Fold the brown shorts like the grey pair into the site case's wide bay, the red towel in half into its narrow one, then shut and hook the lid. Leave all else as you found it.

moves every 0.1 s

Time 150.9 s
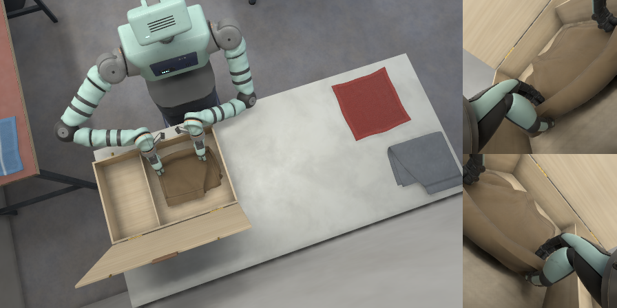C578 R422849310499600500531500405036t513515605i517563605m503564605e342790337 L468849325500600500471500596036t512485604i518437605m503436606e522829385

R501497501t500498500i500502500m500502500 Lt500502500i500498500m500498500
Rt500496500i500504500m500503500 Lt500504500i500496500m500496500
R500498501
Li500498500
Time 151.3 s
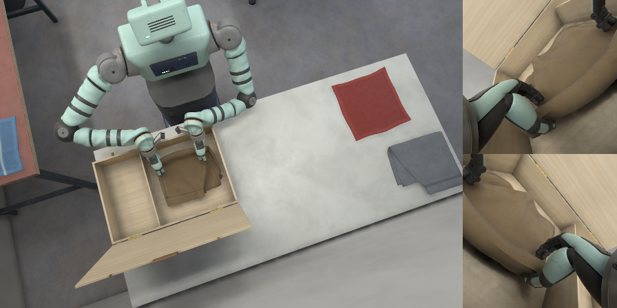C578 R422849310499600500531500405043t512512605i518567605m503567605e342790337 L468849325500600500471500596043t512488604i518433605m503433606e522829385

Rt500498500i500502500m500502500 Lt500502500i500498500m500498500
Rt500496500i500504500m500504500 L500498501t500504500i500496500m500497500
Rt500497500i500503500
Li500498500
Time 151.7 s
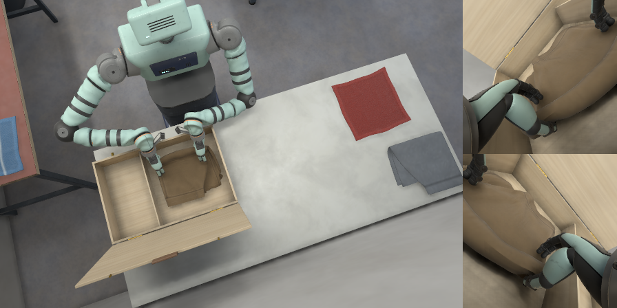C578 R422849310499600500531500405051t512508605i518571605m503571605e341790337 L468849325500600500471500596051t512492604i518429605m503429606e521829385

Rt500498500i500502500m501502500 Li500499500m500498500
R501498501t500496500i500504500m501504500 Lt501504500i500496500m500496500
L501498501
hold
Lt500501500
hold
Rt500497500i500503500m500503500 Lt500502500i500498500m500498500
Rt500496500 Lt500503500i500497500m500496500
